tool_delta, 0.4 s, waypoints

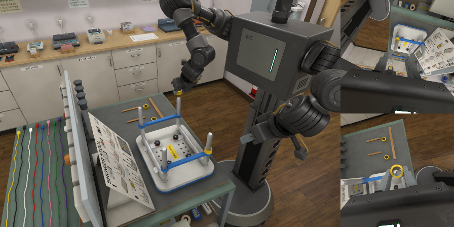R 40 585 947, -24 82 52, 90 0 43, 32. L 248 477 496, -24 82 52, -91 0 -41, 45. Base. Camera 876, 0 61 79, 100 1 0

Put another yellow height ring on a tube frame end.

R454501562499500502469 L499501501500500500500 B500500500
